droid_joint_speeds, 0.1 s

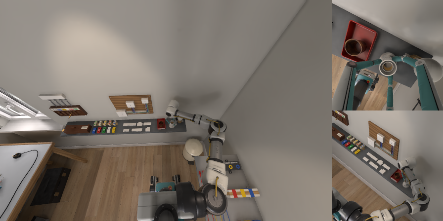R joints 87 28 -97 89 86 -81 156, 636 -95 51, 0 0 -100, -7 -100 0, 42, tips 0 -27 199, 28 6 199, -17 21 199. Torso joints 404. Base. Camera 64 -10 1060, 59 -2 -81, -5 -100 0

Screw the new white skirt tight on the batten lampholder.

[0.02, 0.01, 0.01, 0.03, 0.01, -0.02, 0.02, 0.75, 0.000, -0.013, 0.004, 0.011, 0.018, 0.003, -0.017, 0.014, 0.004, 0.000, 0.000, 0.000, 0.00]
